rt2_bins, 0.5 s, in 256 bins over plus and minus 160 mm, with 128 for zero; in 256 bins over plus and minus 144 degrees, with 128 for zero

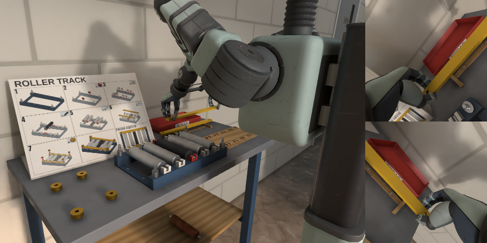R 512 -318 98, 0 1 -100, 100 -1 0, 18, tips 13 24 104, 20 54 106, 5 55 105, -8 36 47. L 513 -35 98, -1 1 -100, -100 1 1, 18, tips 12 -25 104, 20 -55 105, 4 -55 105, -8 -36 47. Base. Camera -191 614 375, 67 -68 -29, -71 -71 2

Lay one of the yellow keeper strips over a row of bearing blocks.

0 112 205 141 128 128 128 245 128 128 128 128 128 128 128 128 128 128 128 128 113 206 140 128 128 128 245 128 128 128 128 128 128 128 128 128 128 128 128 128 128 128
